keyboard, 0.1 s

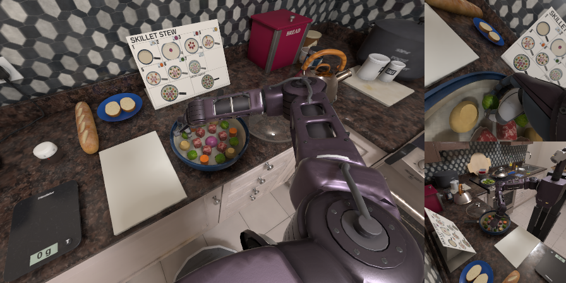R -103 506 436, 0 100 0, -57 0 82, 26, tips 13 20 104, 20 59 105, 5 58 105, -8 37 48, -19 35 43. Base. Camera 535, 0 79 62, 100 0 0

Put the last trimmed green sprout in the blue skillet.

> x2 thumb 0 -5 0 index 0 1 0 middle 0 1 0
